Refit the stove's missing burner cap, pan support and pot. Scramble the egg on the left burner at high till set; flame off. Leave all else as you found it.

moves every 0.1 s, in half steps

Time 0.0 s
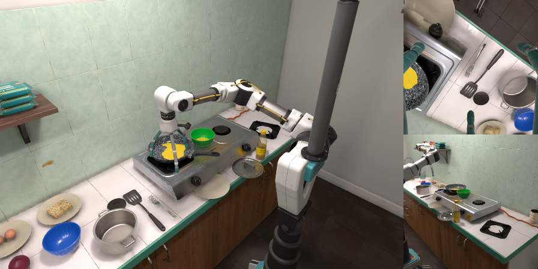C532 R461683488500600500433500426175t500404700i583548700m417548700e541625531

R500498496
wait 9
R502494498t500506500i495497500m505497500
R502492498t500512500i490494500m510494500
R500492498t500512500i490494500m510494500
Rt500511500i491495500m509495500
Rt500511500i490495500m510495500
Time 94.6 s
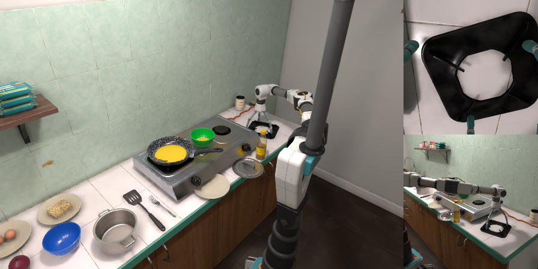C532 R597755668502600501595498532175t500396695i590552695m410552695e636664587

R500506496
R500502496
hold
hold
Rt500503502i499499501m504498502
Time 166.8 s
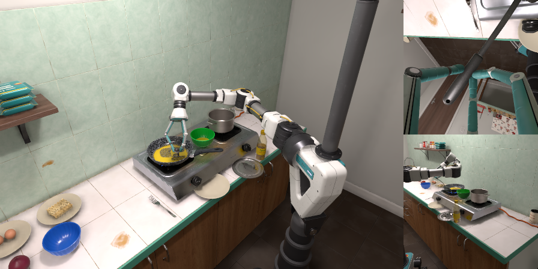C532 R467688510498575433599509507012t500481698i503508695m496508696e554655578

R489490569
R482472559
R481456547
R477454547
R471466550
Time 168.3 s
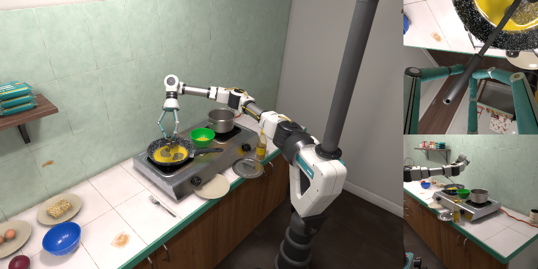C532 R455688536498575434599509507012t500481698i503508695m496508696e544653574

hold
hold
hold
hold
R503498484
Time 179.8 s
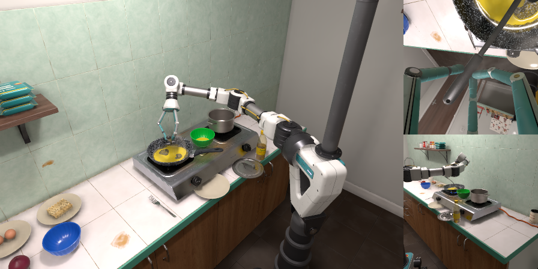C532 R455688534498575434599509507012t500481698i503508695m496508696e544655574

R509496428
R508496416
R508496412
R510488416
R509478424
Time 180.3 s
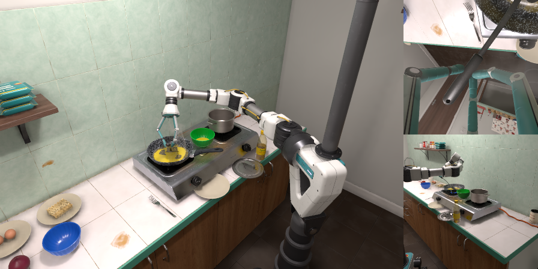C532 R456688517498575434599508507012t500481698i503508695m496508696e544655574

R506462436
R500454444
R494466441
R488486439
R487512447
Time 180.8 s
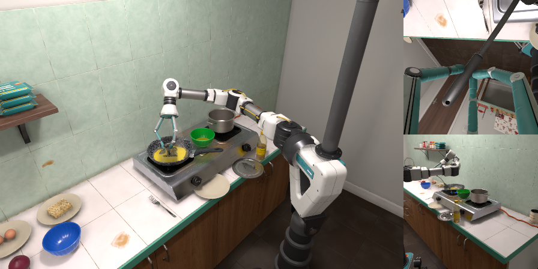C532 R455682504498575434599509507012t500481698i503508695m496508696e540654572

R488530465
R482534493
R473528516
R461516538e477498486
R458506553
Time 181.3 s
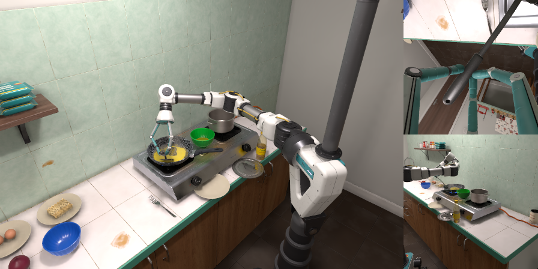C532 R450688503498575433599508507012t500481698i503508695m495508696e536655570

R472498566
R491494574
R507482571
R518470561
R523458550
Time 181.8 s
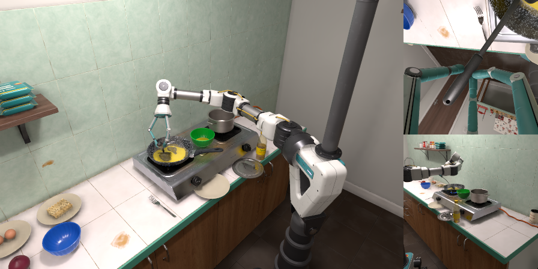C532 R447686518498575433599509507012t500481698i503508695m496508696e535654569

R527454544
R539466549
R552484556
R556506556
R549520547
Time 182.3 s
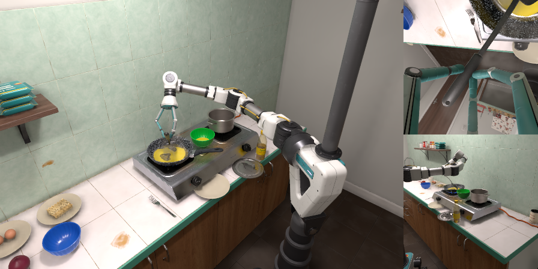C532 R454681528498575433599509507012t500481698i503508695m496508696e543653573

R536530524
R530534502
R536528476
R545516457
R546504439
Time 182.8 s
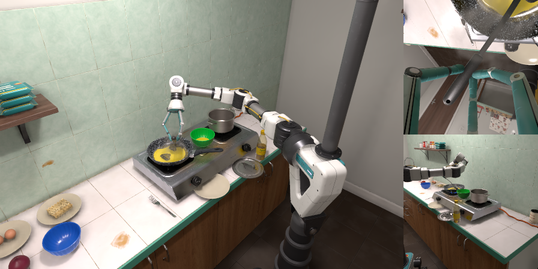C532 R462688530498575434599509507012t500481698i503508695m496508696e552655577

R541498429
R521496421
R503492422
R493476431
R488462441
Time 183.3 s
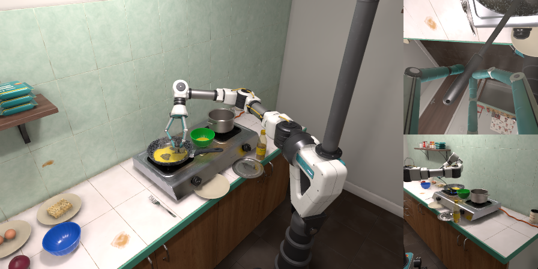C532 R466687515498575434599509507012t500481698i503508695m496508696e553655578

R485454447
R480460445
R470478438e457492481
R464498434e455494479
R470520444
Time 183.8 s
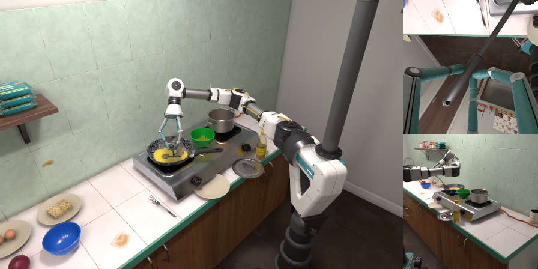C532 R461681502498575434599508507012t500481698i503508695m496508696e544654574

R480532463
R491534481
R501528492
hold
R504506498
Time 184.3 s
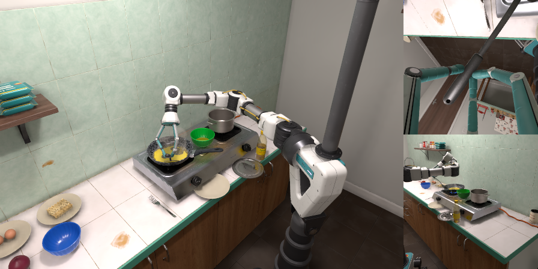C532 R458688497498575434599508507012t500481698i503508695m496508696e542655573

hold
hold
hold
hold
hold
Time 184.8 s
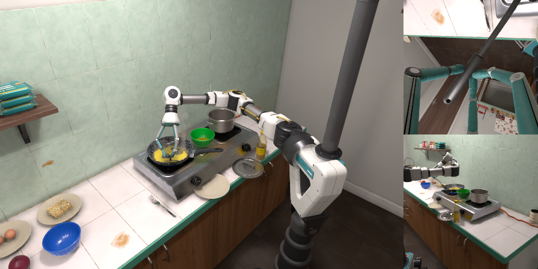C532 R458688497498575434599509507012t500481698i503508695m496508696e542655573

R501496510
R500496524
R499496548
R500496568
R499496580
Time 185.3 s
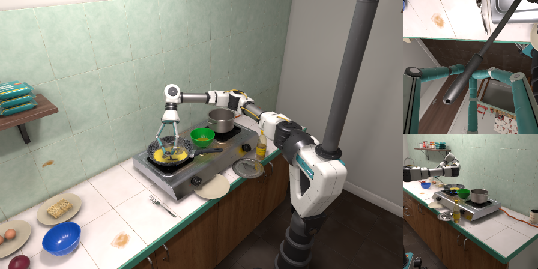C532 R457688505498575434599509507012t500481698i503508695m496508696e543655574

R498494584
R497484574
R498470564
R496458554
R493456550
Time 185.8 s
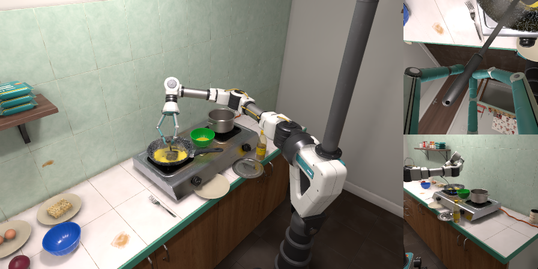C532 R456684521498575433599509507012t500481698i503508695m496508696e544655574

R484472555
R480492561
R483518551
R486532529
R484534499
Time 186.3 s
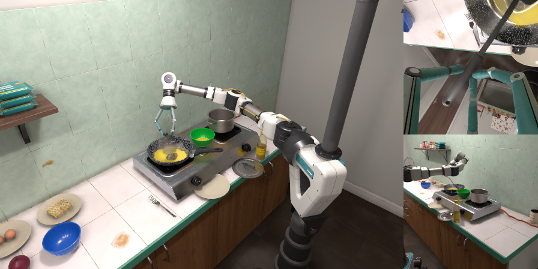C532 R452684532498574433599508507012t500481698i503508695m496508696e539654572

R476526472e479504487
R467514448e469500480
R466504432e465500478
R479498422e477500484
R497496420
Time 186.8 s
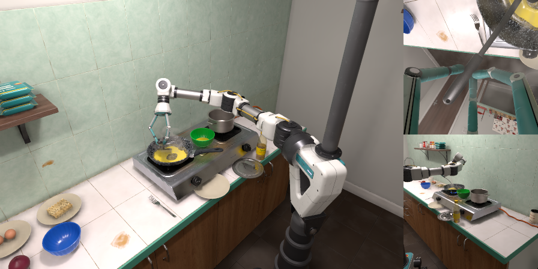C532 R445688522498575434599508507012t500481698i503508695m496508696e534654568

R515486427
R526476434
R530460446
R531454454
R543462455
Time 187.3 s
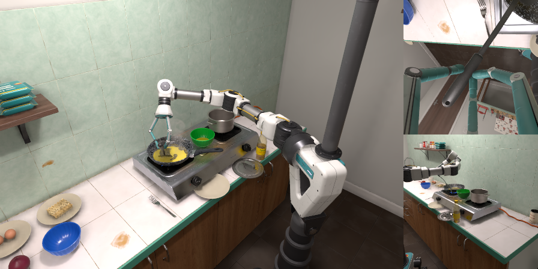C532 R449683509498575434599509507012t500481698i503508695m496508696e536654570

R557480452
R565500454
R559516462
R543530479
R532536496
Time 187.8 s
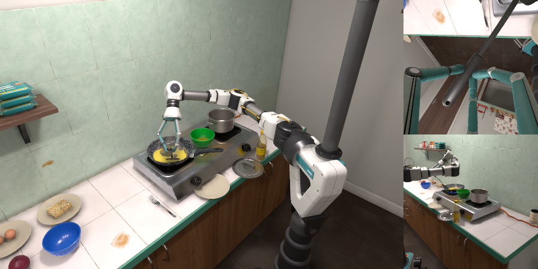C532 R460683501498575434599509507012t500481698i503508695m496508696e544655574

R535528520
R541516541
R540506559
R529500570
R507496573
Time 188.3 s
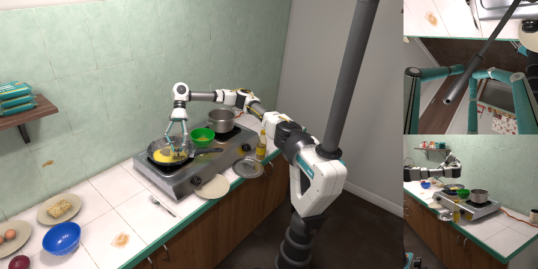C532 R467688510498575434599509507012t500481698i503508695m496508696e553656578

R489488569
R482472559
R481458547
R479456547
R471464550
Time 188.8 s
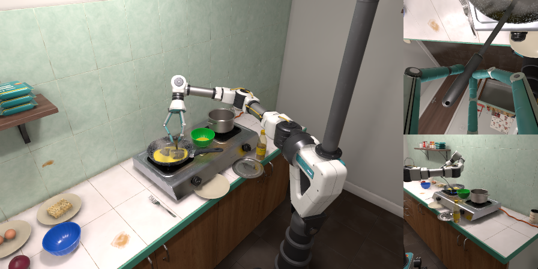C532 R464683523498574433599509507012t500481698i503508695m496508696e551655577

R462484558
R458502559e455492479
R467522548
R480532533
R491534515
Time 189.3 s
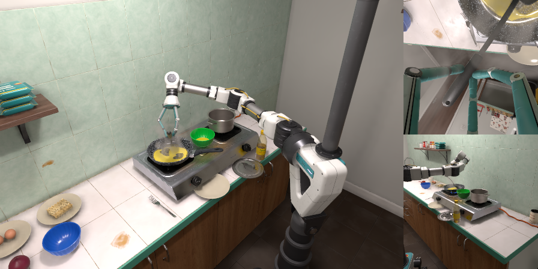C532 R456684535499574433599508507012t500481698i503508695m496508696e543654574

R498528506
R502516498
hold
hold
hold
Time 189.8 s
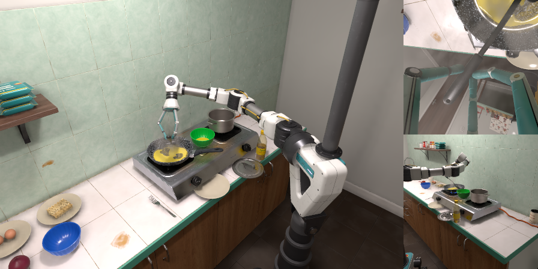C532 R455688535498575434599509507012t500481698i503508695m496508696e544655574

hold
hold
hold
R505496486
R506496470
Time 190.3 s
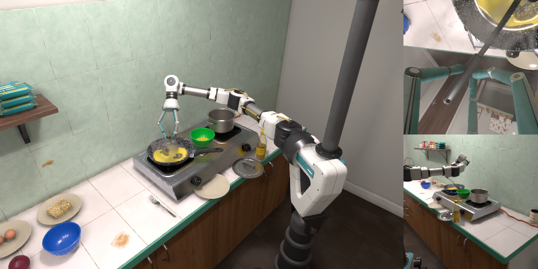C532 R455688535498575434599509507012t500481698i503508695m496508696e544655574

R508496446
R507496428
R508496416
R508494412
R510486416
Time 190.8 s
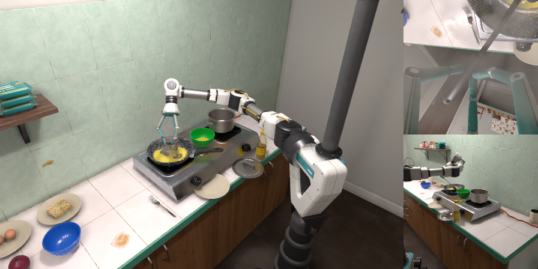C532 R456688521498575434599508507012t500481698i503508695m496508696e544655574

R509476424
R506462436
R502454444
R494466441
R488488439
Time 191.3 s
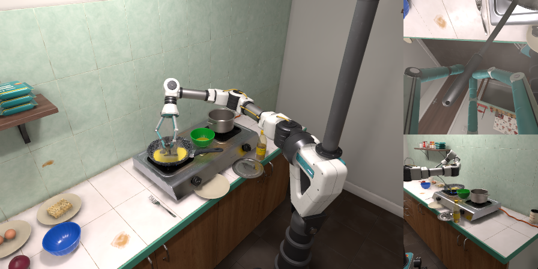C532 R456682507498575434599509507012t500481698i503508695m496508696e541654573

R487514447e481500491
R488530465e490500495
R482532493e490504493
R473526516
R461516538
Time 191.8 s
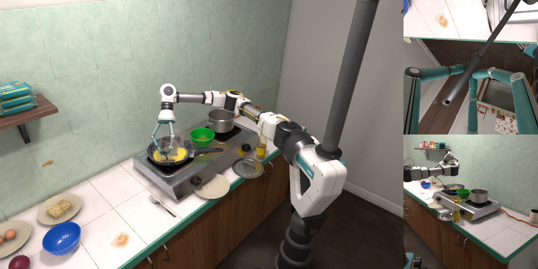C532 R452687501498575434599508507012t500481698i503508695m496508696e537655570

R458506555
R472500566
R489496571
R507484569
R518470561
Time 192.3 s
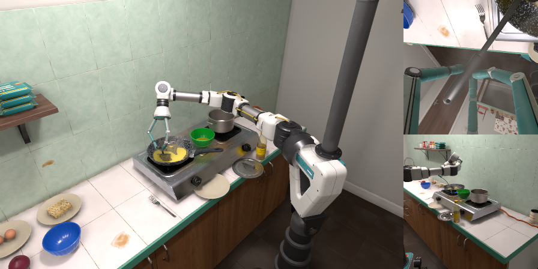C532 R446688515498575433599508507012t500481698i503508695m496508696e535655569

R523456552
R527454544
R539466549
R552484556
R556504556
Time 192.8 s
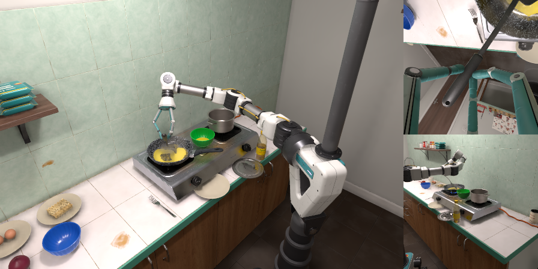C532 R452681527498575434599509507012t500481698i503508695m496508696e540653572

R549518547
R538532525
R530536502
R536528476
R545516457
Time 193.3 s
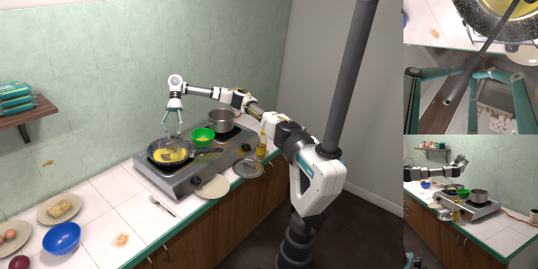C532 R460687532498575434599509507012t500481698i503508695m496508696e549655577

R546504439
R541498429
R521496421
R503492422
R491476431
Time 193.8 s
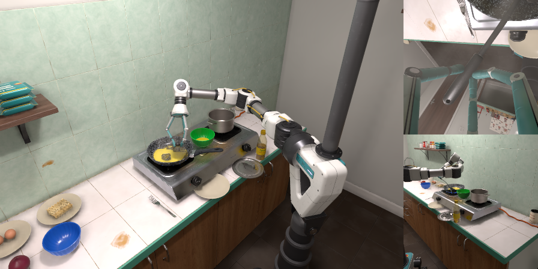C532 R467688518498575434599509507012t500481698i503508695m496508696e554655579

R488462441
R485454447
R480460445
R470478438e457492481
R464498434
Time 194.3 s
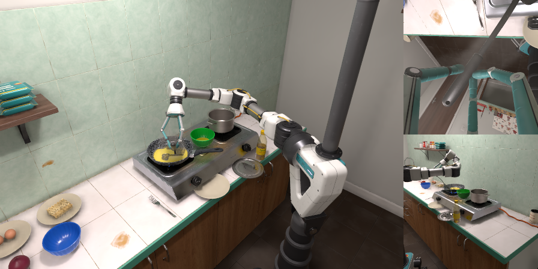C532 R463681507498575434599509507012t500481698i503508695m496508696e546655575

R470518444
R480532463
R493534482
R501528492
R502516496
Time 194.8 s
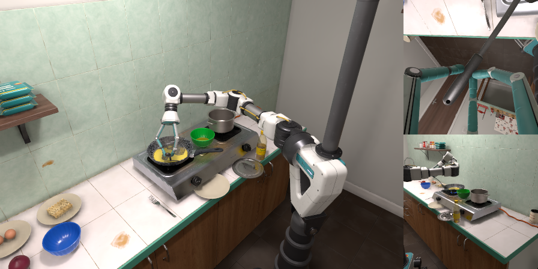C532 R458687498498575434599508507012t500481698i503508695m496508696e541655573

hold
hold
hold
hold
hold
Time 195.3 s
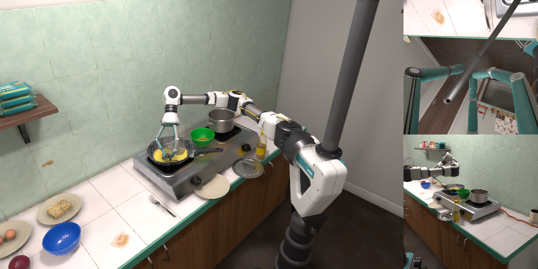C532 R457688497498575434599509507012t500481698i503508695m496508696e541655573

hold
R503496510
R502496526
R501496548
R498498568
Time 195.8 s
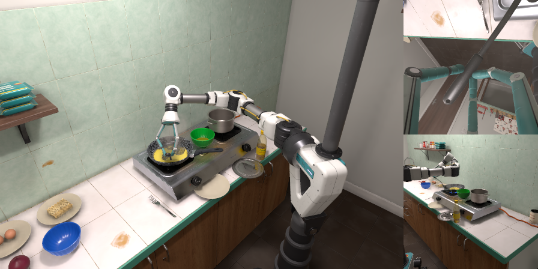C532 R457688501498575434599509507012t500481698i503508695m496508696e543655573

R497498580
R496494584
R499482574
R500470564
R496458554
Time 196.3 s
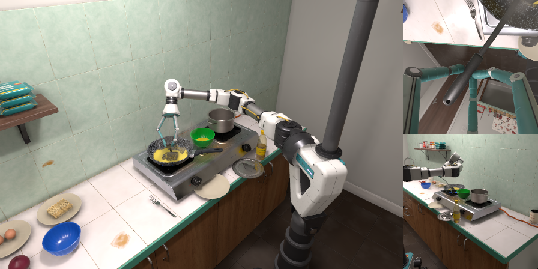C532 R456687517498574433599509507012t500481698i503508695m496508696e544655574

R493456550
R484472555
R480494561
R483518551
R486532529
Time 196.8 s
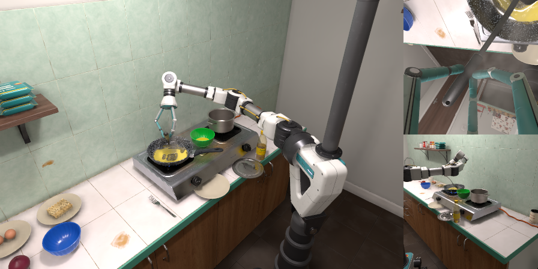C532 R452682531498574433599509507012t500481698i503508695m496508696e540654572

R484534499e484504493
R476526472e481500487
R467512448
R466504432
R479498422
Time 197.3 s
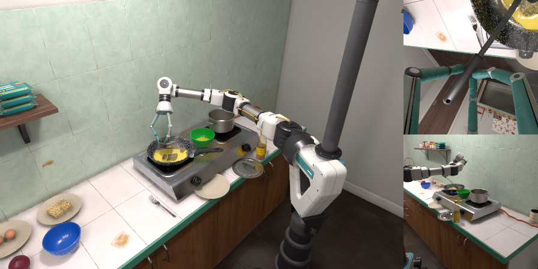C532 R446688526498575434599508507012t500481698i503508695m496508696e535654569

R497496420
R515486427
R526476434
R530462446
R531454454
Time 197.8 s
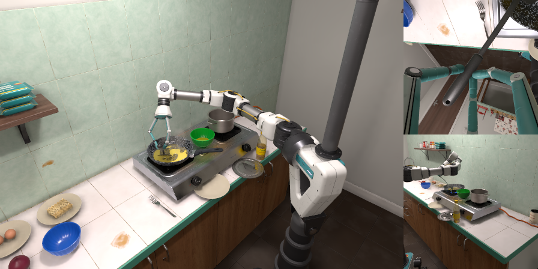C532 R448685511498575434599509507012t500481698i503508695m496508696e536654569

R543462455
R557478452
R565500454
R559516462
R543530479
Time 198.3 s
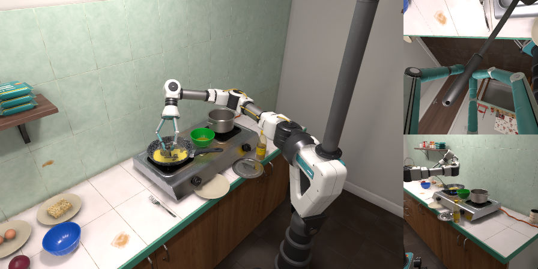C532 R459682501498575434599509507012t500481698i503508695m496508696e542654573

R532536496
R535528520
R541518541
R540506559
R529500570
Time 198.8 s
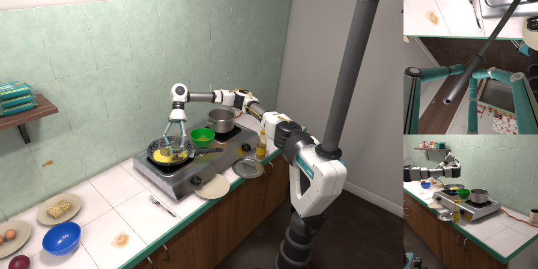C532 R466688506498575434599509507012t500481698i503508695m496508696e552656578

R507494573
R489488569
R482472559
R481458547
R479456547
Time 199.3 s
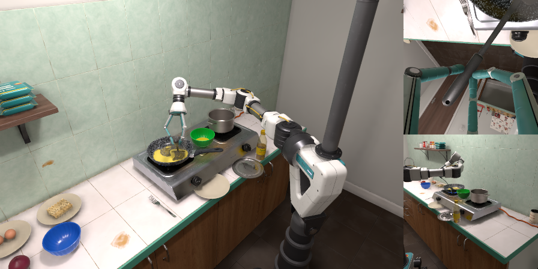C532 R465686520498574433599509507012t500481698i503508695m496508696e552655578

R471464550
R462484558
R458502559
R467522548e465498486
R480532533e481500491
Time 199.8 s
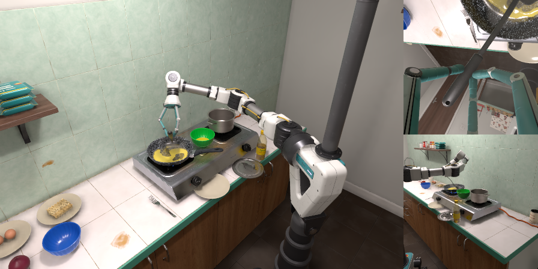C532 R456682533498574433599508507012t500481698i503508695m496508696e544655574

R493532516
R500526506
R502516498
hold
hold
